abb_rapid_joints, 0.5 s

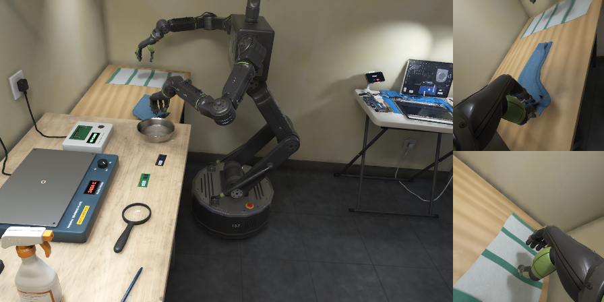R joints 63 65 -69 93 58 -56 37, 556 -381 134, 0 1 -100, 100 -8 0, 50, tips 15 15 124, 21 79 125, 4 79 126, -12 80 122, -28 82 109. L joints 36 52 -54 116 53 -54 8, 433 141 66, 3 -4 -100, -69 72 -5, 0, tips 16 -33 123, 21 -48 125, 4 -45 124, -13 -47 122, -28 -49 109. Torso joints 412. Base. Camera 333 1665 876, -13 -82 -56, -99 9 10
T_ROB_R: MoveAbsJ [63.2,65.1,-68.7,92.7,57.8,-55.9,37.3], vmax, fine, tool0;
T_ROB_R: g_MoveTo 49.6;
T_ROB_R: Set_thumb [15.1,14.7,124.2];
T_ROB_R: Set_index [20.6,79.5,125.2];
T_ROB_R: Set_middle [4.1,79.1,125.5];
T_ROB_R: Set_ring [-12.5,79.6,121.5];
T_ROB_R: Set_little [-27.9,82.1,109.4];
T_ROB_L: MoveAbsJ [35.9,51.6,-53.9,115.9,53.3,-54.1,7.7], vmax, fine, tool0;
T_ROB_L: g_MoveTo 0.0;
T_ROB_L: Set_thumb [16.1,-32.9,123.0];
T_ROB_L: Set_index [21.5,-48.4,125.0];
T_ROB_L: Set_middle [4.3,-45.3,124.2];
T_ROB_L: Set_ring [-12.7,-46.9,121.7];
T_ROB_L: Set_little [-28.0,-48.9,109.3];
Set_torso [411.6];
Set_base [0.0,0.0,0.0];

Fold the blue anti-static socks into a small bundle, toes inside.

T_ROB_R: MoveAbsJ [63.2,65.0,-68.7,92.6,57.8,-55.9,37.3], vmax, fine, tool0;
T_ROB_R: g_MoveTo 49.8;
T_ROB_R: Set_thumb [15.2,14.4,124.3];
T_ROB_R: Set_index [20.6,79.6,125.2];
T_ROB_R: Set_ring [-12.5,79.8,121.6];
T_ROB_R: Set_little [-27.8,82.3,109.4];
T_ROB_L: MoveAbsJ [46.3,42.9,-56.8,108.8,63.6,-61.7,-4.5], vmax, fine, tool0;
T_ROB_L: Set_thumb [21.6,-73.9,100.9];
T_ROB_L: Set_index [17.3,-22.7,110.4];
T_ROB_L: Set_middle [5.4,-34.4,117.2];
T_ROB_L: Set_little [-28.0,-48.8,109.4];
Set_base [0.0,0.1,0.0];
